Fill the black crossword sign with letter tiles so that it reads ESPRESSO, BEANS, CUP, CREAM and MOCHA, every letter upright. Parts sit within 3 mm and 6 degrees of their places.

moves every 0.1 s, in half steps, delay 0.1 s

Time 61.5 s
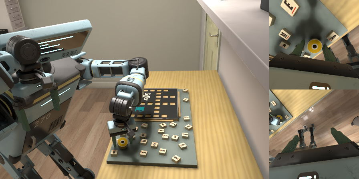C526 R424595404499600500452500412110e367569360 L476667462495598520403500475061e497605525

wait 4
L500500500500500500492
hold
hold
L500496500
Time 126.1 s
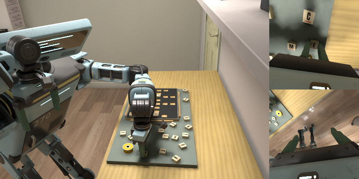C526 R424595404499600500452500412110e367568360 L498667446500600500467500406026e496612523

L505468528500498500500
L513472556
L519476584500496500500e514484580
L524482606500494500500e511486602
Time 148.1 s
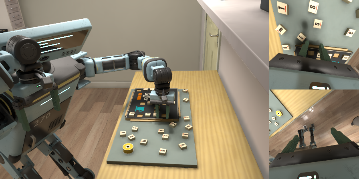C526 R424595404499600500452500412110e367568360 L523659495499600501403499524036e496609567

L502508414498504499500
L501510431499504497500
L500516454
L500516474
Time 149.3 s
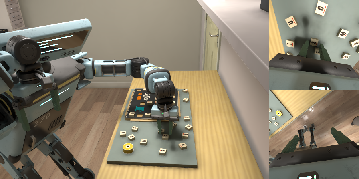C526 R424595404499600500452500412110e367568360 L523664472500600500404500527036e499611545

L500526500
L500518500
L500510500
hold
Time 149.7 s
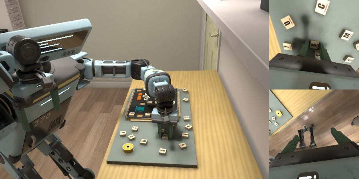C526 R424595404499600500452500412110e367568360 L523669473500600501404500528036e499613545

hold
L500500500500500500464
hold
hold
hold
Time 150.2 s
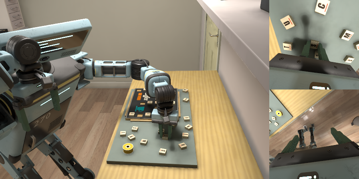C526 R424595404499600500452500412110e367568360 L523669473500600500404500528026e499613545

hold
hold
L500488500
L499474502
L499466513e501478513
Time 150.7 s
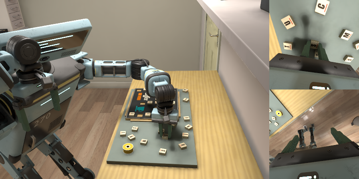C526 R424595404499600500452500412110e367568360 L523667473500600501404500528026e499613545

L498468525500498500500
L496472550499496502500
L492476575499494502500
L490480594500492500500
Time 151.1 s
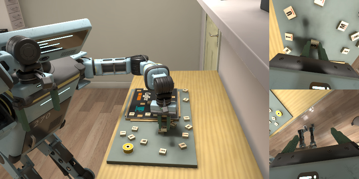C526 R424595404499600500452500412110e367568360 L522660483500600500403500525026e498609556

L488484604500492500500
L488492610502494501500e471492599
L489498608502494501500e464492600
L491502603500492500500
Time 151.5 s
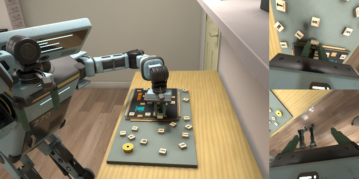C526 R423595404499600500453500412110e367568360 L520657503500600500402500521026e494608572

L490504594501492503500
L493506577
L493514562500496500500
L495516542
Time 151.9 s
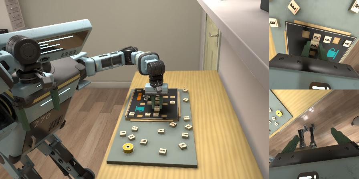C526 R424595404499600500452500412110e367568360 L518659524500600500401500516026e483609593

L498516525500498500500
L500516511
L501514503
L500510500
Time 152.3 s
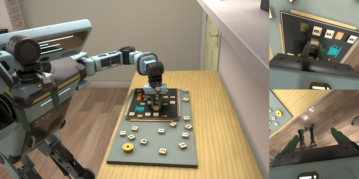C526 R424595404499600500452500412110e367568360 L517662527500600500401500515026e481609595

L500506500
L500504500
hold
hold
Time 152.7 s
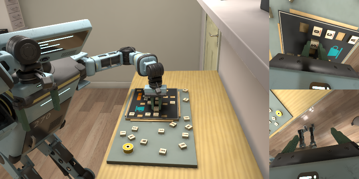C526 R424595404499600500452500412110e367568360 L517664527500600500401500515026e481610595

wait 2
L501504498500498500500
L503508499
L502510501
L500508500499500502500
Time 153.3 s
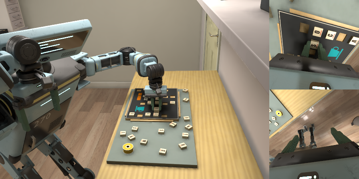C526 R424595404499600500452500412110e367568360 L518665527500600500401500514026e482610595

L500508500
L500510500500500500510
L500510500500500500507
hold
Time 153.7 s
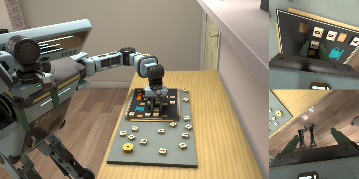C526 R423595404499600500452500412110e367568360 L518667527499600500401499514036e482610595

hold
hold
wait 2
L500486500
L501474498
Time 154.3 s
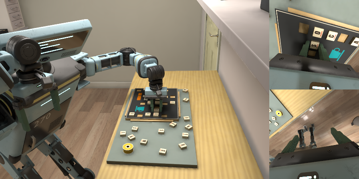C526 R424595404499600500452500412110e367568360 L518666527499600500401499514033e482610595

L500472489
L500478474502502501503e516488478
L502482449
L504486425500502500500
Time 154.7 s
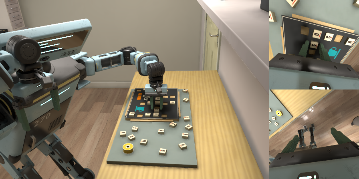C526 R423594404499600500453500412110e367568360 L518661523499600500401499514036e483609593

L504490404500504500500
L504494393501504498500
L504498395501504498500e538498412
L504502404498504499500e529494417
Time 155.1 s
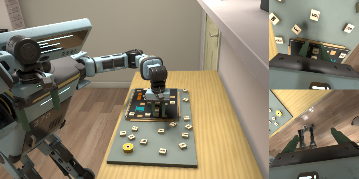C526 R424595404499600500452500412110e367568360 L519659499499600501402499517036e494609572

L504508419e521502426
L503514436498502499500e514506443
L501518457
L502516475
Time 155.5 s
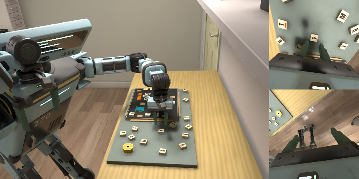C526 R424595404499600500452500412110e367568360 L520662485499600500402500519036e498609559

L502510490
L499508497
hold
L499502502
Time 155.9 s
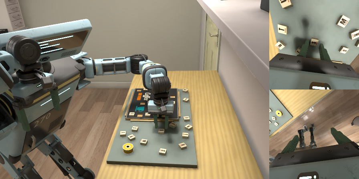C526 R424595404499600500452500412110e367568360 L520664483500600500402500519036e498610557

hold
hold
hold
L500512500500502500500
L500522500
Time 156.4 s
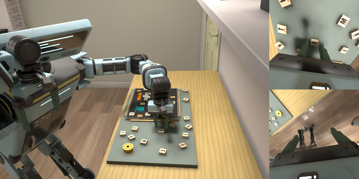C526 R424595404499600500452500412110e367568360 L520664484500600500402500519036e498611558

L500524500
L500518500
L500510500
L500504500
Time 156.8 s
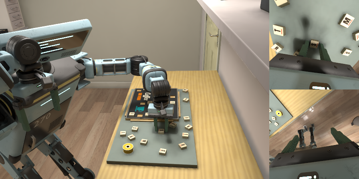C526 R424595404499600500452500412110e367568360 L520668484500600500402500520036e498612557

hold
L500500500500500500464
hold
hold
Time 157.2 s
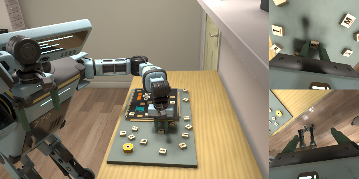C526 R424595404499600500452500412110e367568360 L520669484500600500402500520026e498613558

hold
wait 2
L500486500
L499474502
L500468511
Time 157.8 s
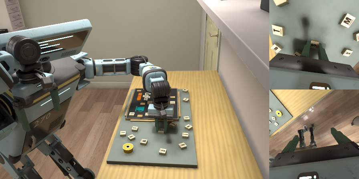C526 R424595404499600500452500412110e367568360 L520668484500600500402500520026e498612557

L500468526
L500472550500498500500
L499476574
L498482591502498501500e475486583
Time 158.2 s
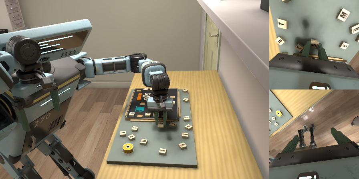C526 R424595404499600500452500412110e367568360 L520661490500600500402500519026e497610563

L499486604502496501500
L499492608
L498498606500498500500
L500502602
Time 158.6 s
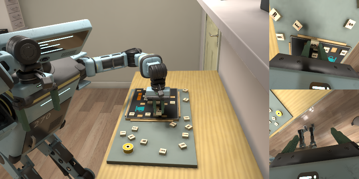C526 R424595404499600500452500412110e367569360 L519658514500600500401500517026e487608587

L501504594502496501500
L499508578
L500514561
L500516541
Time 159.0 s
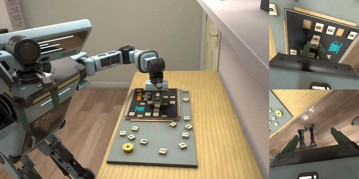C526 R423595404499600500452500412110e367568360 L519659531499600500401499515026e480608597

L499516523501498498500
L500516511
L501512503500500500500e496496505
L500508500e500494500
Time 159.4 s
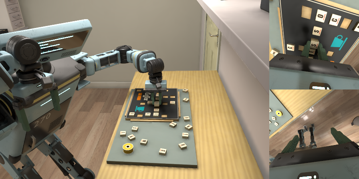C526 R423595404499600500452500412110e367568360 L519663538500600500401500514026e476609601

L501506498
hold
L500502500
hold
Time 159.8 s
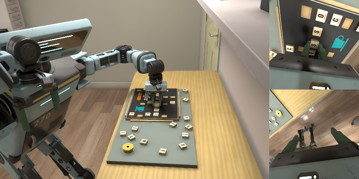C526 R424595404499600500452500412110e367568360 L519663537500600500401500515026e476608601

hold
hold
L501504503497500501500
L501506503497500503500
L501508503497500503500
